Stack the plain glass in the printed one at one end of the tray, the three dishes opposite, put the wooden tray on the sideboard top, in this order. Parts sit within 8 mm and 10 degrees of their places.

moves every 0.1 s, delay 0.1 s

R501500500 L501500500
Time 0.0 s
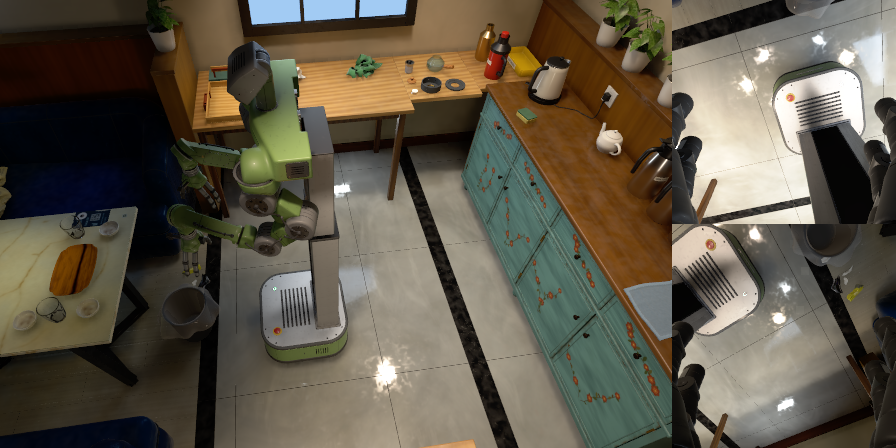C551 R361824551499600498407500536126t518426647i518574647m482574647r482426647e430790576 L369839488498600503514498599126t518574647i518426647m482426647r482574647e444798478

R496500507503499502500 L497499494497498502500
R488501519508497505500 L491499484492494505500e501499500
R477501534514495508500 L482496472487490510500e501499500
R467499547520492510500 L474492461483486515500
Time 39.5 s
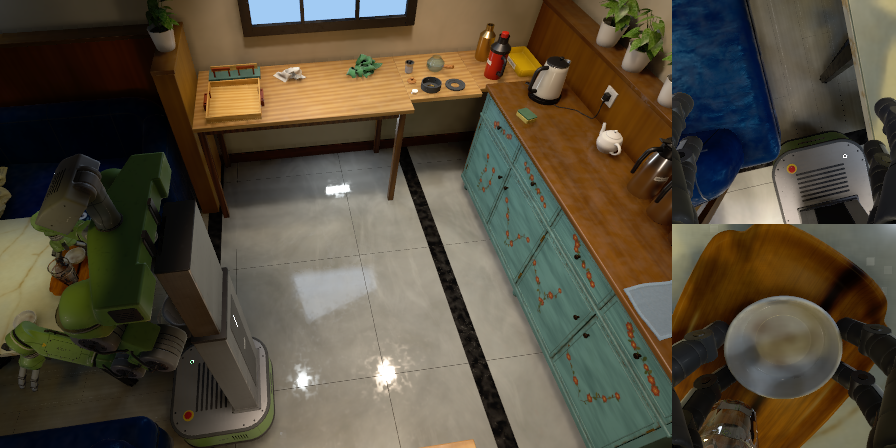C551 R218879519498600503577500564080t519452646i518548647m482546647r482453647e290802490 L254851387466594504512500599126t518574647i518426647m482426647r482574647e351809375

R501455497500498501500i500507500m500508500
R500449495500497501500
R500449492501495501500
R497453484501494501500
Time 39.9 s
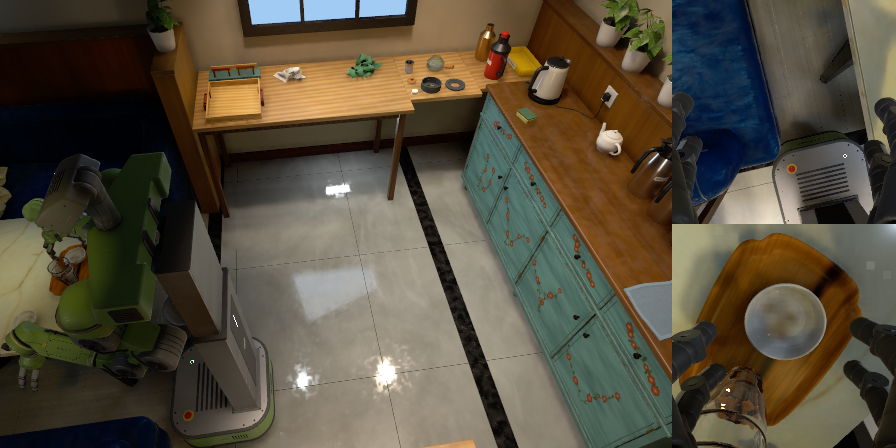C551 R218860518497600503574500567097t519443646i518556647m482556647r482444647e293794488 L255851386466594504512500599126t518574647i518426647m482426647r482574647e351809375

R496461475501493501500
R498478464501491502500e506497485
R503494456501490503500e513507481
R513501453502489503500
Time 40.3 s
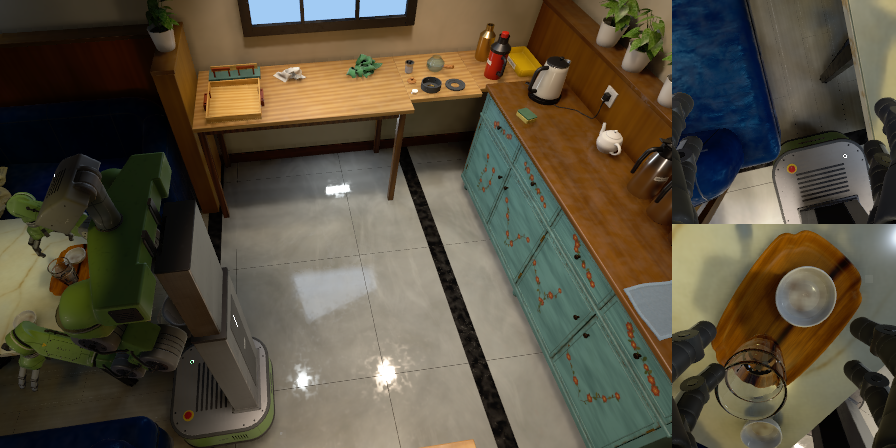C551 R216848508494600504567501574097t519443646i518556647m482556647r482444647e295791484 L254851386466594504512500599126t518574647i518426647m482426647r482574647e351809375

R523502454502489503500
R531504456501489503500
R534504458501489503500
R535505460501489503500
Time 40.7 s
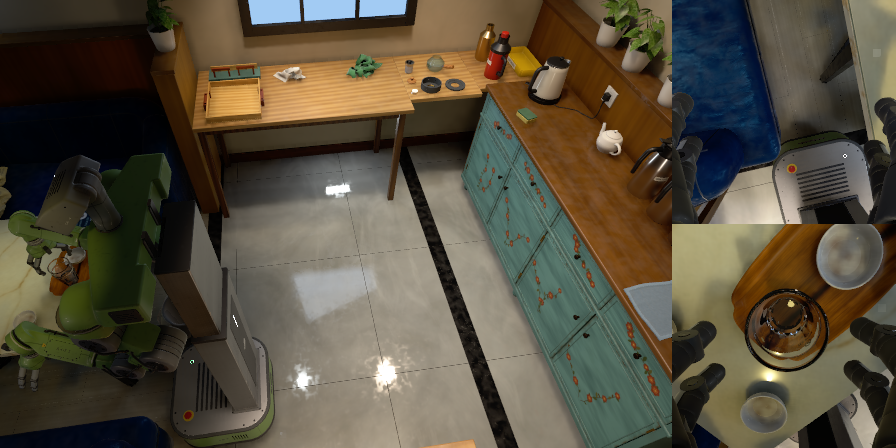C551 R226849486487599506552502585097t519443646i518556647m482556647r482444647e313798474 L255851386466594504512500599126t518574647i518426647m482426647r482574647e351810375

R535507460501488503500
R536510461502488502500
R536514463502489502500
R533521466501489503500
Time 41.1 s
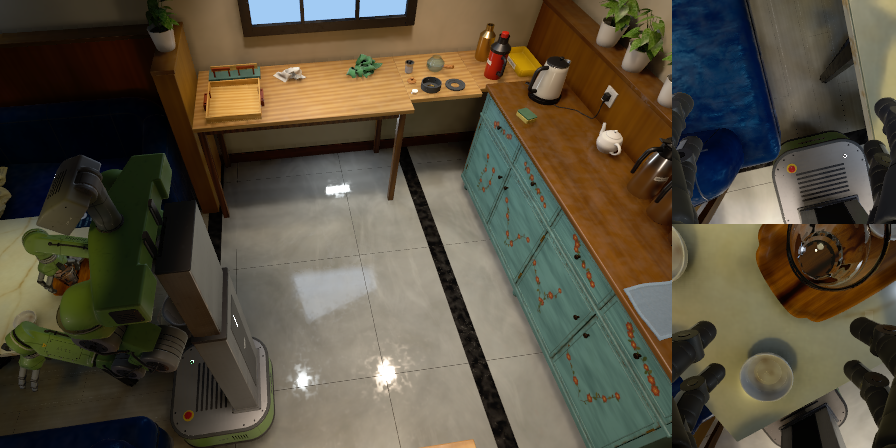C551 R239851471482598507538501592097t519443646i518556647m482556647r482444647e326803472 L255851386466594504512500599126t518574647i518426647m482426647r482574647e350810375

R530528469501489503500
R523534477501492502500
R515536486500494501500
R507529493
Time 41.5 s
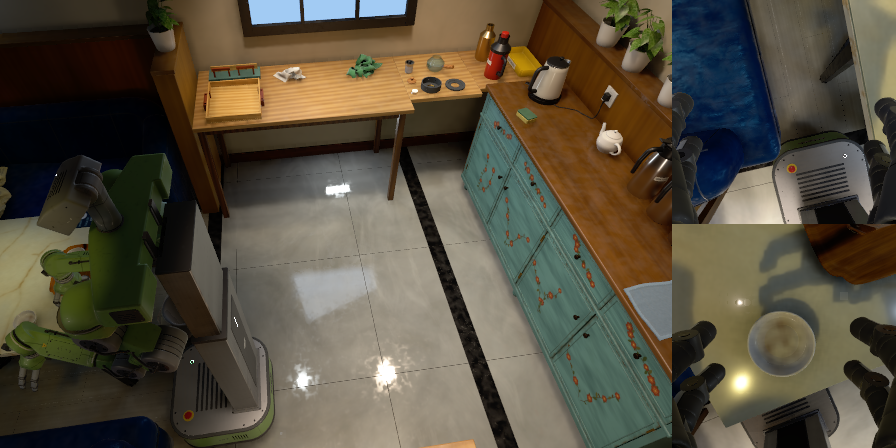C551 R252865457476597506523500597097t519443646i518556647m482556647r482444647e341809474 L255851386466594504512500599126t518574647i518426647m482426647r482574647e350810375

R503520498500498500500
R501510499
R501503500
hold
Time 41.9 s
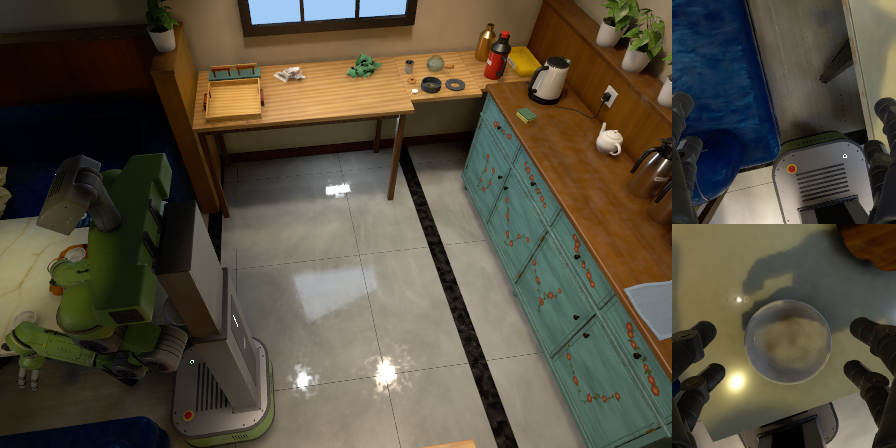C551 R253872455476597505521500598097t519443646i518556647m482556647r482444647e342811474 L254851386466594504512500599126t518574647i518426647m482426647r482574647e350810375

hold
R502504501t500506500i500497500m500498500r500503500
R503509502t500508500i500495500m500496500r500505500e503507501 Le500499500
R503513503t500506500i500495500m500496500r500505500
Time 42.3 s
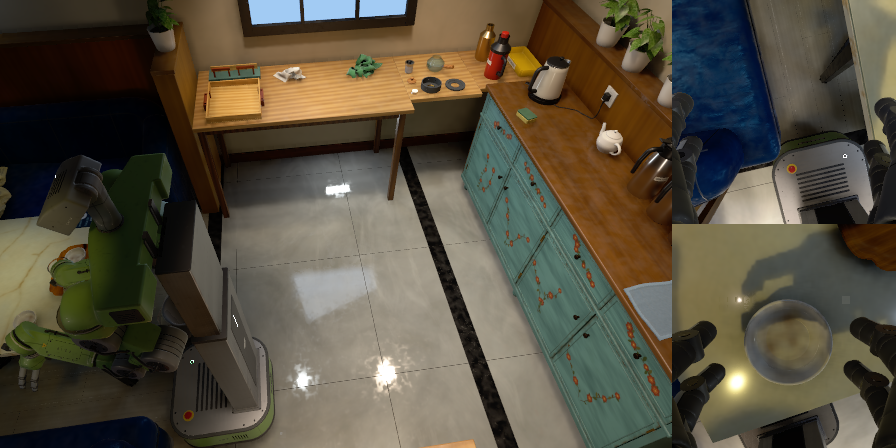C551 R253874456476597505521500598092t519446646i518555647m482555647r482445646e343812474 L255851386466594504512500599126t518574647i518426647m482426647r482574647e351809375

R502514502t500502500i500495500m500496500r500505500
R501514501i500495500m500496500r500505500
R501514501i500495500m500496500r500505500
R501511500t500502500i500495500m500495500r500505500
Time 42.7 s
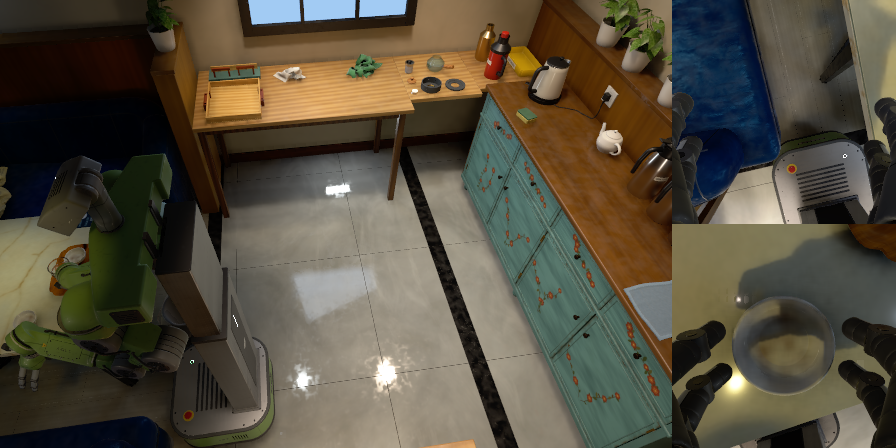C551 R254879456476597505521500598083t519450646i518549647m482551647r482450646e343814474 L255851386466594504512500599126t518574647i518426647m482426647r482574647e351809375

R501508500t500503500i500495500m500495500r500505500
R501504500t500504500i500495500m500495500r500505500
Rt500503500i500495500m500495500r500505500
R501500500t500503500i500499500m500495500r500500501
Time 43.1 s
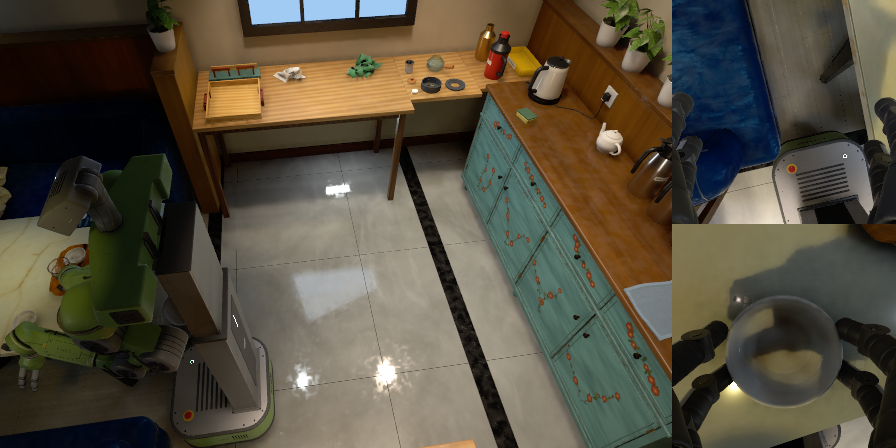C551 R254883457476597505521500598075t519453646i518544646m482546647r482455646e343815474 L255851386466594504512500599126t518574647i518426647m482426647r482574647e351809375

Rt500504500i500501500m500500499r500500501
Rt500500501i500499500m500499500r500502500
Rt500504500i500492500m500493500r500509499
Rt500508499i500485498m500485499r500514498
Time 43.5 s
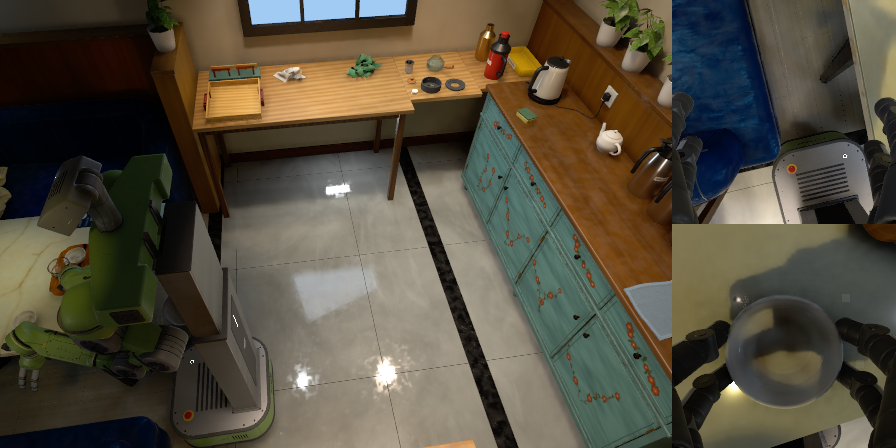C551 R254883457476597505521500598073t519455647i518544647m482545646r482455647e343815474 L255851386466594504512500599126t518574647i518426647m482426647r482574647e351809375

Rt500511499i500482498m500482498r500517498
R500498500
R500491500
R500481500500501501500e502498500
